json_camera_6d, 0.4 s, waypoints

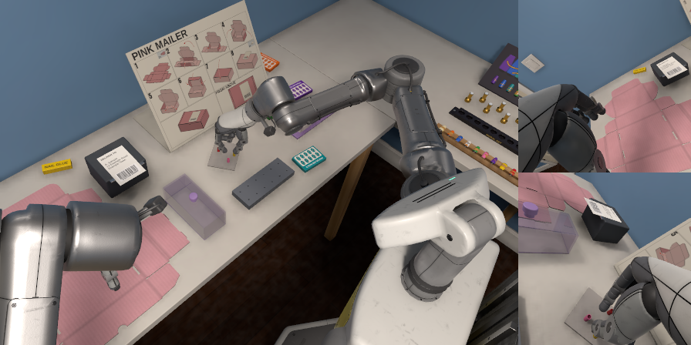R -82 -65 1225, -7 62 78, -99 -10 0, 5, tips 16 35 134, 17 66 135, 6 47 80, -11 43 71. L -270 137 688, -7 62 78, 83 48 -30, 104, tips 9 10 133, 25 -112 135, 6 -113 135, -11 -113 131. Camera 977, 7 -62 -78
{"right": {"position": [-0.082, -0.065, 1.225], "rotation": [-0.078, 0.780, -0.621, -0.995, -0.102, -0.004], "gripper": 0.005, "thumb": [0.016, 0.035, 0.134], "index": [0.017, 0.066, 0.135], "middle": [0.006, 0.047, 0.080], "ring": [-0.011, 0.043, 0.071]}, "left": {"position": [-0.270, 0.137, 0.688], "rotation": [0.561, -0.626, 0.542, 0.825, 0.476, -0.305], "gripper": 0.104, "thumb": [0.009, 0.010, 0.133], "index": [0.025, -0.112, 0.135], "middle": [0.006, -0.113, 0.135], "ring": [-0.011, -0.113, 0.131]}}

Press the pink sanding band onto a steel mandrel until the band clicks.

{"right": {"position": [-0.084, -0.059, 1.230], "rotation": [-0.078, 0.780, -0.621, -0.995, -0.102, -0.004], "gripper": 0.005, "thumb": [0.016, 0.035, 0.134], "index": [0.016, 0.066, 0.135], "middle": [0.006, 0.047, 0.080], "ring": [-0.011, 0.043, 0.071]}, "left": {"position": [-0.270, 0.136, 0.689], "rotation": [0.561, -0.626, 0.542, 0.825, 0.477, -0.304], "gripper": 0.104, "thumb": [0.009, 0.010, 0.133], "index": [0.025, -0.112, 0.135], "middle": [0.006, -0.113, 0.135], "ring": [-0.011, -0.113, 0.131]}}
